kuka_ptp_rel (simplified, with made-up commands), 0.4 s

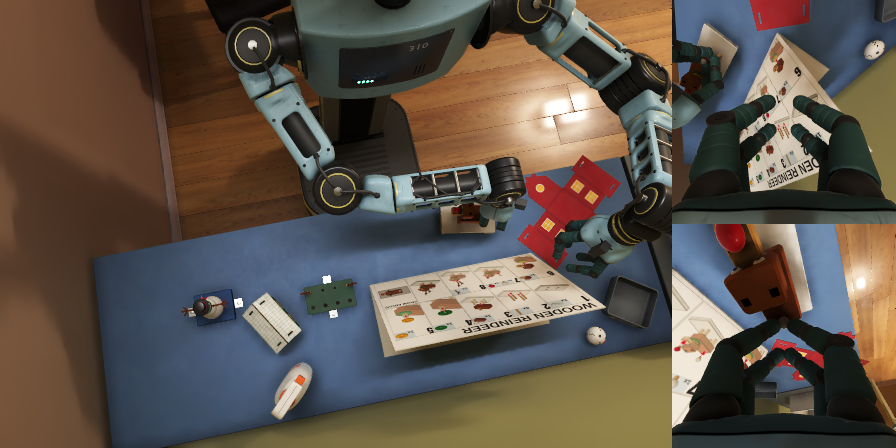R joints 69 -15 -85 73 60 -79 -63, 389 216 832, 13 23 -96, -87 50 1, 6, tips 19 -11 131, 19 11 132, -19 7 131, -19 -6 131. L joints 56 54 -35 98 -101 102 64, 516 285 970, 16 -22 -96, 86 51 3, 17, tips 18 17 131, 19 -16 131, -19 -17 131, -19 16 131. Torso joints 643. Base. Camera 529 -186 1869, -18 4 -98, 19 98 0

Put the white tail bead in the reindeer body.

R: GRIP(2.9)
R: SET_thumb({thumb_x 0.0, thumb_y -5.6, thumb_z 1.8})
R: SET_index({index_x 0.0, index_y 6.5, index_z 2.8})
R: SET_middle({middle_x 0.0, middle_y 2.0, middle_z 1.3})
R: SET_ring({ring_x 0.0, ring_y -3.0, ring_z 0.3})
L: GRIP(16.8)
